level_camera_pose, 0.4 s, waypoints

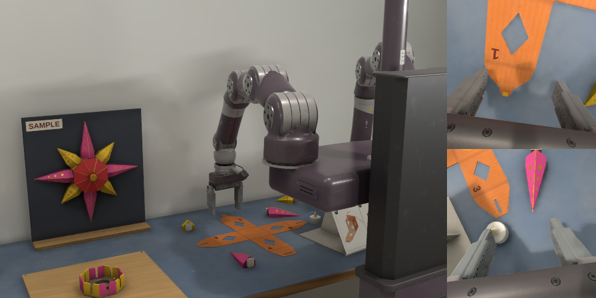R 307 600 1780, -63 77 -13, -21 -2 98, 75. L 3 612 1751, 0 100 1, -86 1 -50, 89. Base. Camera 655, 0 23 97, 100 0 0
R577650695437577487479498598075 L501653688500600501414501450089 B500500500

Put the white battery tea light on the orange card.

R577650684437577487478499598075 L501653688499600502413500450089
